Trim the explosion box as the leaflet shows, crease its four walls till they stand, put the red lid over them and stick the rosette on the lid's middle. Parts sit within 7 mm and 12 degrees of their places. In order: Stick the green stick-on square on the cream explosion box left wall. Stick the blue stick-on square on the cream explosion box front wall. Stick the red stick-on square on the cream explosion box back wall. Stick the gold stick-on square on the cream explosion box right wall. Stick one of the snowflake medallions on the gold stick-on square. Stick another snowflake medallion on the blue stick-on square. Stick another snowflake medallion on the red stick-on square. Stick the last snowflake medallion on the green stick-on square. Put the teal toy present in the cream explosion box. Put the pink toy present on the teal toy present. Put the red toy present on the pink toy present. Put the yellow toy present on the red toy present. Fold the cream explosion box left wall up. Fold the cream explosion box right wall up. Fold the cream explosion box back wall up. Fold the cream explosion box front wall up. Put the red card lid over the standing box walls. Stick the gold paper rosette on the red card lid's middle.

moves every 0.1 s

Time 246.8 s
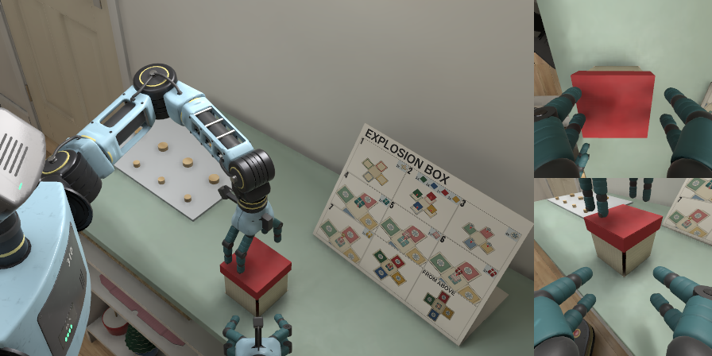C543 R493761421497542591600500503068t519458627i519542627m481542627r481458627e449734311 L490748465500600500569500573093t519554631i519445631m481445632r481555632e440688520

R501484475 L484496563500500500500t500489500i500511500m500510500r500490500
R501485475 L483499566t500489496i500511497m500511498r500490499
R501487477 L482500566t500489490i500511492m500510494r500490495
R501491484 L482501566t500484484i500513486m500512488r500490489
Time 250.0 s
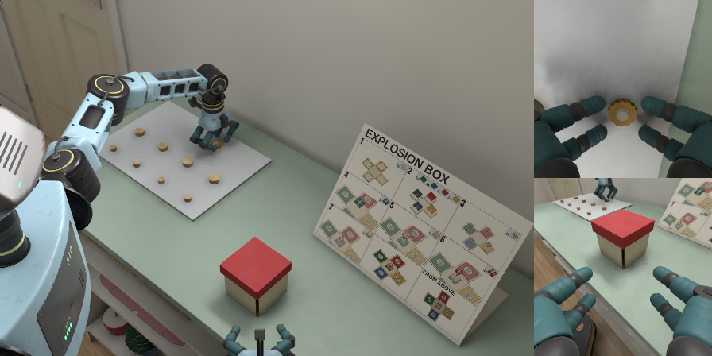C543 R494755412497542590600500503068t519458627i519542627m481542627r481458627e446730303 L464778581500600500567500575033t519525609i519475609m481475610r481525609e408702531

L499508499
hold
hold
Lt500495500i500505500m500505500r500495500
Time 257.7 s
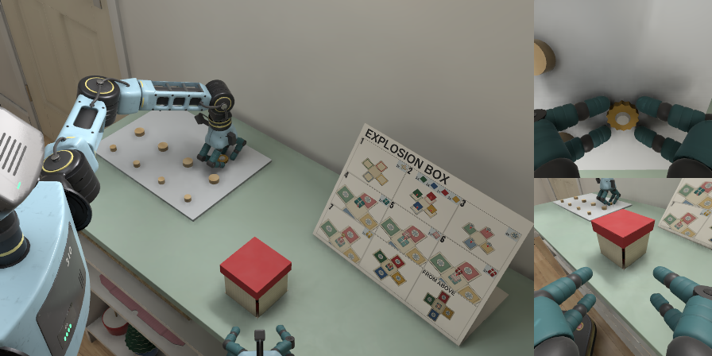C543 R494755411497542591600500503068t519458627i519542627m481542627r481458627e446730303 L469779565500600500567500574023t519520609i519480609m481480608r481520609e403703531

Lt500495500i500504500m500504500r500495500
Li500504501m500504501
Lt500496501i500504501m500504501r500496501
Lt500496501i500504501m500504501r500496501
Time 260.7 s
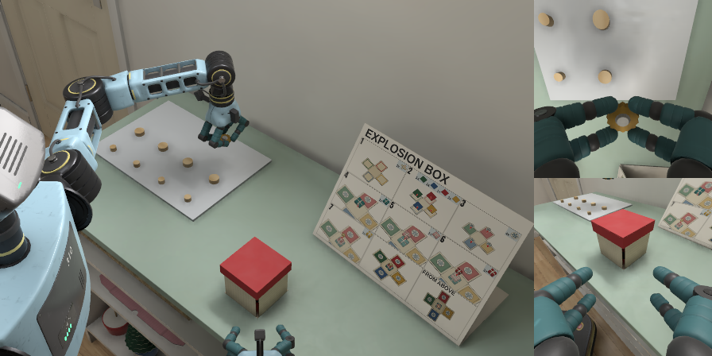C543 R494755411497542591600500503068t519458627i519542627m481542627r481458627e446730303 L473749547500600501567499574009t519512608i519487608m481487608r481513608e398703531

L514499433
L513500432
L514500432
L514500432499501500500
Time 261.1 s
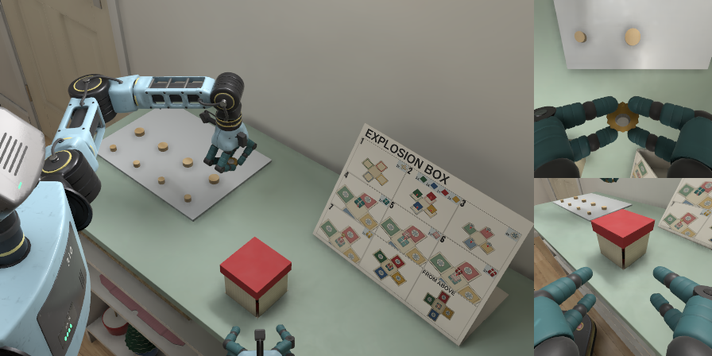C543 R494755411497542590600500503068t519458627i519542627m481542627r481458627e446730303 L478749524500600501567499574009t519512608i519487608m481487608r481513608e402701531

L514500432
L514499433
L513500432
L514500432e540487493
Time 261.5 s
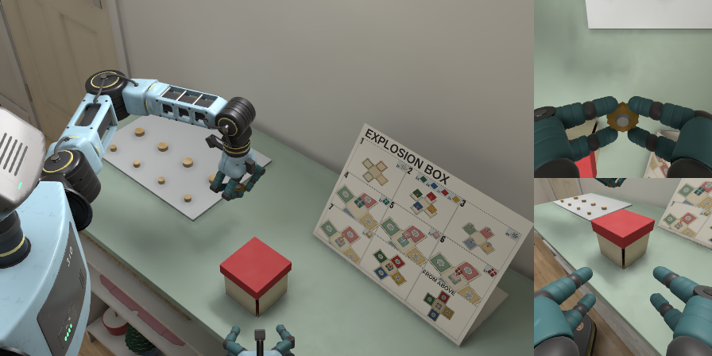C543 R494755411497542590600500503068t519458627i519542627m481542627r481458627e446730303 L483749501500600501567499574009t519512608i519487608m481487608r481513608e413699531

L514500432e544484490
L514499432e547482487
L513499432499501500500e550483482
L513499434e549482478
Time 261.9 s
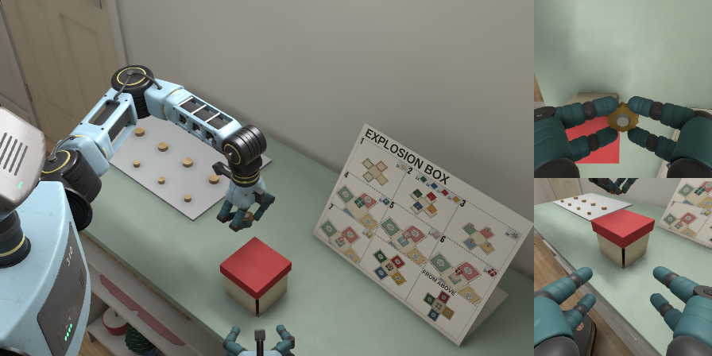C543 R494755411497542590600500503068t519458627i519542627m481542627r481458627e446730303 L487749481500600501567499574009t519512608i519487608m481487608r481513608e429693526

L512500437e547484475
L510500446
L508500457
L504500474
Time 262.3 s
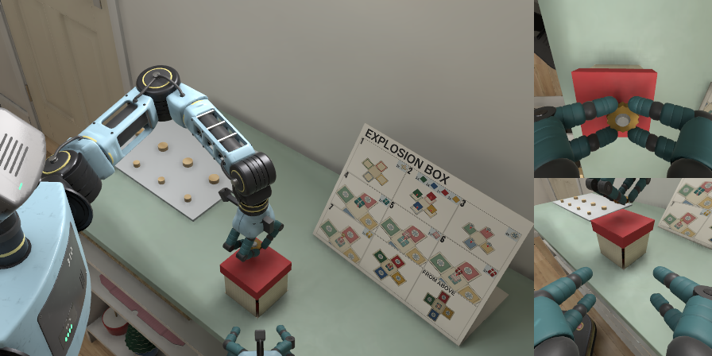C543 R494755411497542591600500503068t519458627i519542627m481542627r481458627e446730303 L492749460499600501568499573009t519512608i519487608m481487608r481513608e443688518

L501500487i500502500
hold
L499500499499500499500
Li500502499
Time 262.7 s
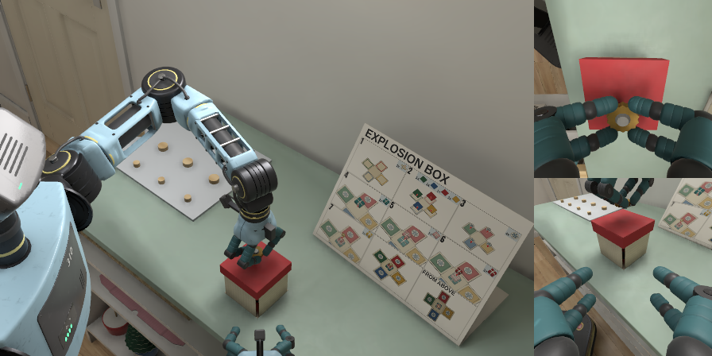C543 R494755411497542591600500503068t519458627i519542627m481542627r481458627e446730303 L492749456500600500568500573009t519512608i519487609m481487608r481513608e445688516

hold
Lt500498499
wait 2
L499500501i500502498
Lt500499499
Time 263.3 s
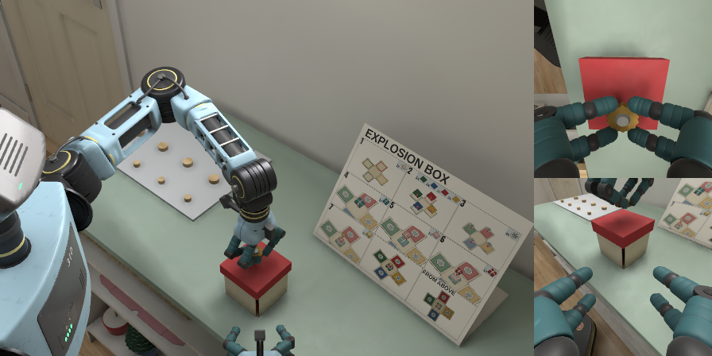C543 R494755411497542591600500503068t519458627i519542627m481542627r481458627e446730303 L492749456500600500568500573008t519512608i519487608m481487608r481513608e445688517

hold
hold
L498508500
L498516500500501500500
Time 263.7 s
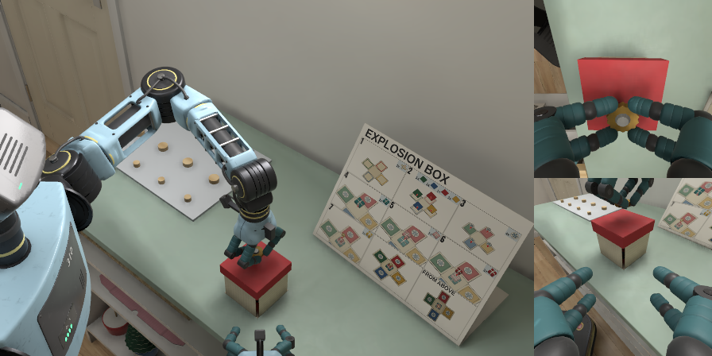C543 R494755411497542591600500503068t519458627i519542627m481542627r481458627e446730303 L492749457500600500568500573008t519512608i519487608m481487608r481513608e445688517

L498521501
L499519500i500502499r500498499
L499512500t500499500i500501500m500501500r500499500
L499505500500500500500t500501500i500499500m500499500r500501500
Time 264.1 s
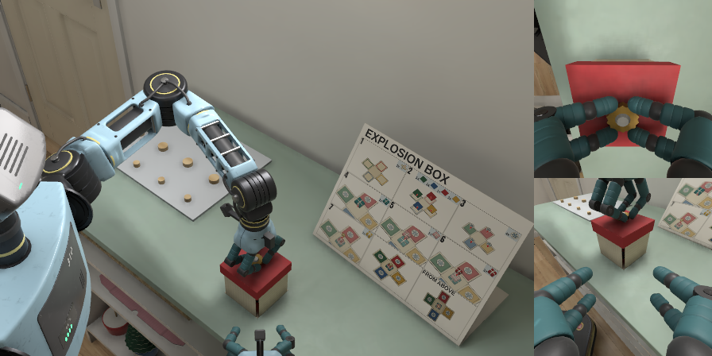C543 R494755411497542591600500503068t519458627i519542627m481542627r481458627e446730303 L492756457500600500569500573009t519512608i519487608m481487608r481513608e445691517

L499501500t500504500i500497500m500497500r500503500
Lt500506500i500495500m500495500r500505500
Lt500509500i500491500m500491500r500509500
Lt500506501i500493501m500494501r500507501
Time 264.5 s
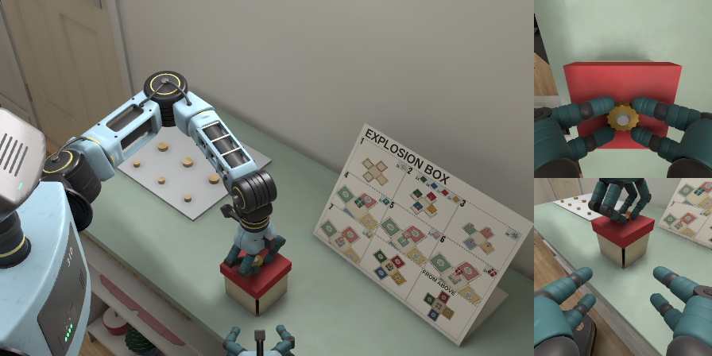C543 R494755411497542591600500503068t519458627i519542627m481542627r481458627e446730303 L492757457500600500569500573019t519518608i519483608m481482608r481518608e445691517

Lr500504501
L499498499
L499491497
L499484494
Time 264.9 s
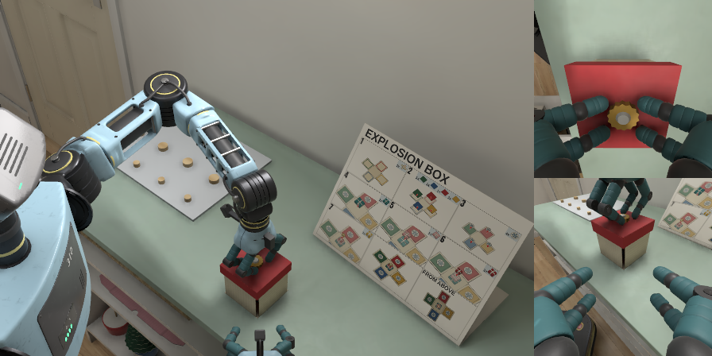C543 R494755411497542591600500503068t519458627i519542627m481542627r481458627e446730303 L492756457500600500569500573027t519521609i519478609m481479609r481522609e445690517

L500486486
L500493478
L500502480
L500507487
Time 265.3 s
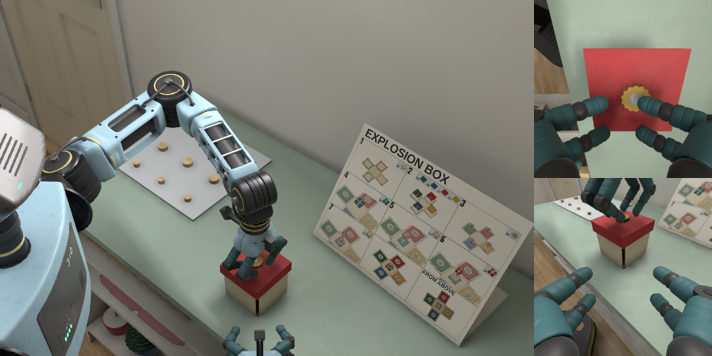C543 R494755411497542591600500503068t519458627i519542627m481542627r481458627e446730303 L492753451500600500569500573027t519521609i519478609m481479609r481522609e449689513

L499507495
hold
hold
Lt500501501
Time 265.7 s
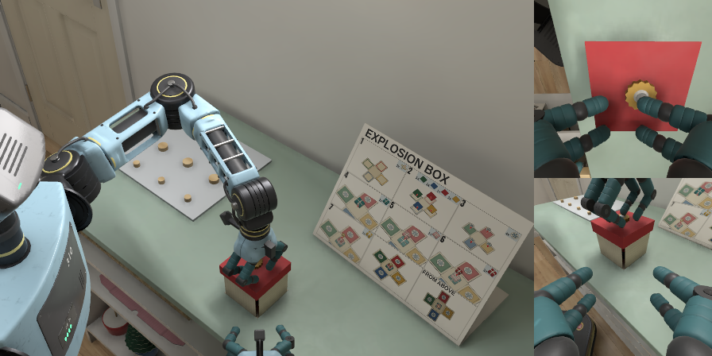C543 R494755411497542591600500503068t519458627i519542627m481542627r481458627e446730303 L492754450500600500569500573026t519521608i519478609m481479609r481522609e450689513

hold
Lt500501502
hold
L499500500t500502502
L498489501t500502502
L496477505t500507503i500496501m500495501r500505501
L489468517t500518512i500483513m500482513r500518513
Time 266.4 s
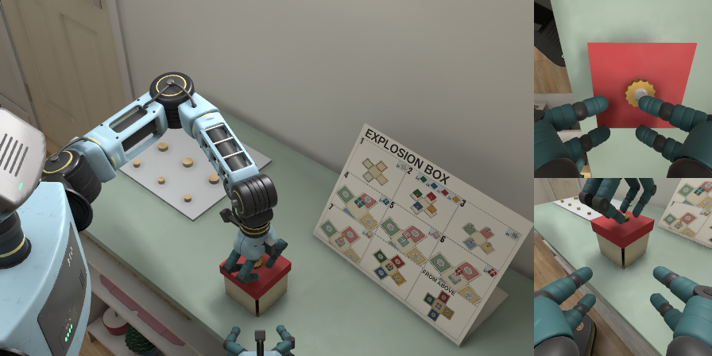C543 R494755411497542591600500503068t519458627i519542627m481542627r481458627e446730303 L492751450500600500569500573029t519523610i519478609m481478609r481522609e449689513

L482465530t500523519i500478521m500477521r500523521
L476467541t500519518
L474470545t500510510i500489511m500489511r500511511
L477476539i500493504m500493504r500506504
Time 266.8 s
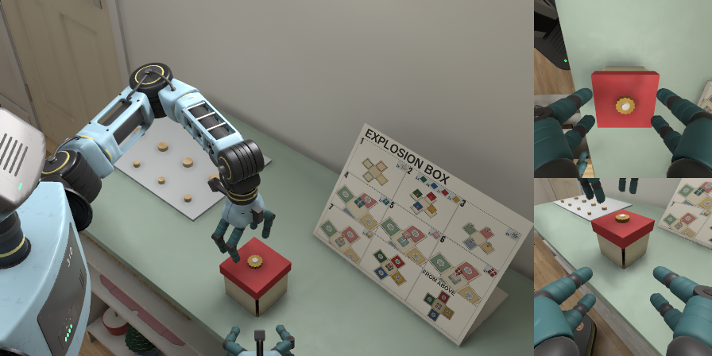C543 R494755411497542591600500503068t519458627i519542627m481542627r481458627e446730303 L485740462501600499569500573074t519547630i519456629m481456629r481544629e437688522

L482481530t500501501m500496502
L489489518
hold
L498498502
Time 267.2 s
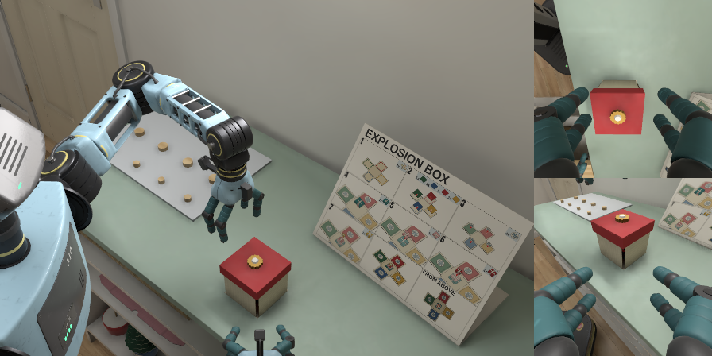C543 R494755411497542591600500503068t519458627i519542627m481542627r481458627e446730303 L481735471500600499569500573079t519548631i519452631m481452631r481548631e429690526

hold
hold
hold
hold
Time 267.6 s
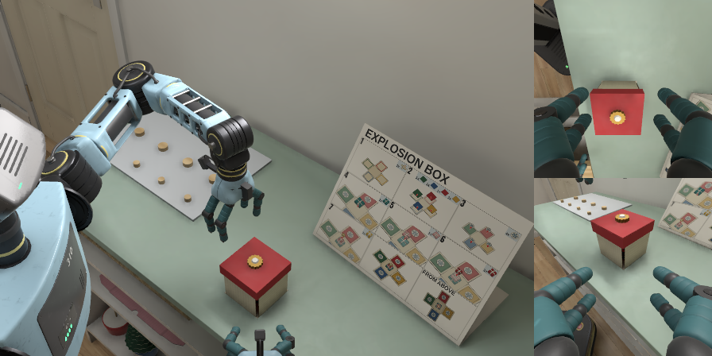C543 R494755411497542591600500503068t519458627i519542627m481542627r481458627e446730303 L481735471500600500569500573079t519548631i519452631m481452631r481548631e429690526

hold
hold
hold
hold
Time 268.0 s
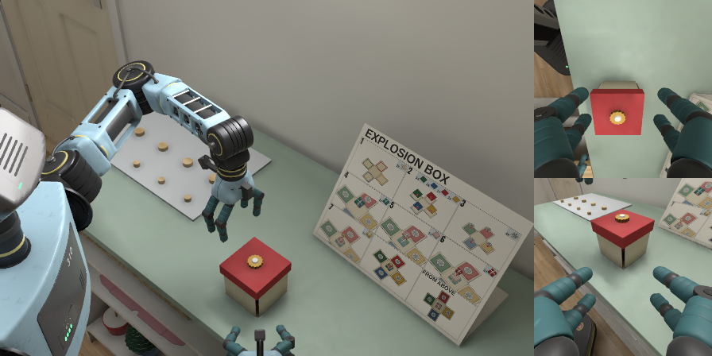C543 R494755411497542591600500503068t519458627i519542627m481542627r481458627e446730303 L481735471500600500569500573079t519548631i519452631m481452631r481548631e429690526

done
